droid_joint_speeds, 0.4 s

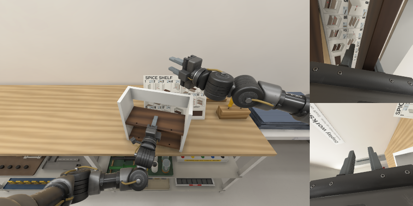R joints 83 36 -85 113 -2 -34 -4, 645 -21 455, 73 68 -2, -1 -1 -100, 32. L joints 29 13 -82 96 70 -29 -79, 587 42 156, 99 -14 0, 0 -2 100, 32. Torso joints 853. Base. Head 5 42. Camera 134 7 696, 74 7 -67, 9 -100 0

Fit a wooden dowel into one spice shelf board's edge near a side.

[0.00, 0.00, 0.00, -0.01, 0.00, 0.01, 0.00, 0.71, -0.52, 0.07, 0.26, 0.59, -0.04, 0.23, -0.57, 0.71, 0.000, 0.000, 0.000, 0.000, 0.00, 0.00]
